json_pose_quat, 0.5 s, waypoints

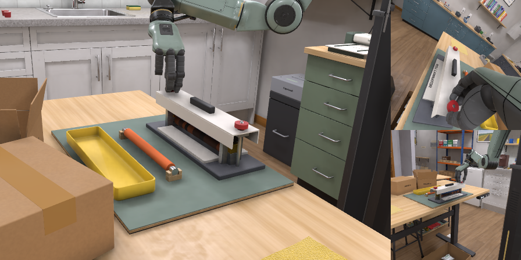R 568 -3 130, 1 0 -100, -5 100 0, 24, tips 19 33 149, 31 77 150, 8 77 150, -13 51 68. Base. Camera 714 1079 421, -19 -91 -36, -98 18 5
{"arm": {"position": [0.568, -0.003, 0.130], "rotation": [0.005, -0.026, 1.000, 0.001], "gripper": 0.024, "thumb": [0.019, 0.033, 0.149], "index": [0.031, 0.077, 0.150], "middle": [0.008, 0.077, 0.150], "ring": [-0.013, 0.051, 0.068]}, "base": [0.000, 0.000, 0.000]}

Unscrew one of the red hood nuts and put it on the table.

{"arm": {"position": [0.566, -0.002, 0.129], "rotation": [-0.001, 0.358, 0.934, 0.001], "gripper": 0.036, "thumb": [0.019, 0.028, 0.149], "index": [0.031, 0.084, 0.150], "middle": [0.008, 0.084, 0.150], "ring": [-0.013, 0.050, 0.072]}, "base": [0.000, 0.000, -0.001]}
